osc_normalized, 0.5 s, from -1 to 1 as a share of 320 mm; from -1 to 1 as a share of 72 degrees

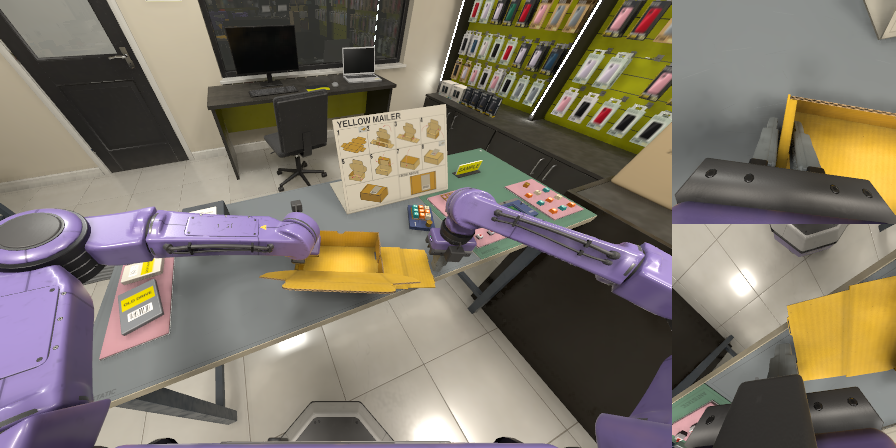R 474 -276 16, 0 0 -100, 6 100 0, 0. L 520 94 24, 51 8 -86, -2 -99 -11, 20. Base. Head 0 46. Camera 127 0 533, 70 0 -72, 0 -100 0

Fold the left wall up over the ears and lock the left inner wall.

[-0.001, 0.040, -0.006, 0.000, 0.000, 0.000, 1.00, 0.000, 0.000, 0.000, 0.000, 0.000, 0.000, 0.57, 0.000, 0.000, -0.001, 0.000, 0.000]
